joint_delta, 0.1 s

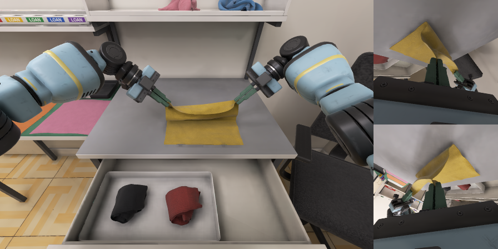R joints 122 12 -44 16 90 -103 42, 701 -182 230, -12 69 -71, -60 -62 -50, 2. L joints 128 21 -92 49 133 -70 67, 694 74 224, 0 -70 -71, 71 -50 50, 2. Torso joints 262. Base. Head 0 42. Camera 241 0 528, 74 0 -67, 0 -100 0

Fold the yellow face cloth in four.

R444564517692502545609501 L517511493532474537517498
